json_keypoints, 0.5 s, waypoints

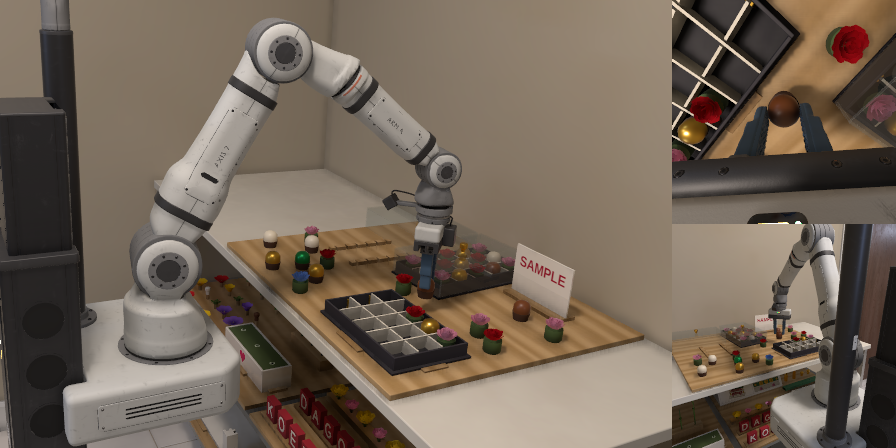R 551 -90 862, 1 0 -100, 71 71 1, 32. Base. Camera -265 -1177 1404, 46 83 -31, 88 -47 6
{"arm": {"points": [550.0, -90.3, 982.1, 532.6, -108.9, 862.0, 569.6, -72.0, 862.3]}, "base": [0.0, 0.0, 0.000]}

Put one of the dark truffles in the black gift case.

{"arm": {"points": [486.5, -104.0, 990.2, 470.3, -120.9, 870.1, 504.2, -87.2, 870.3]}}
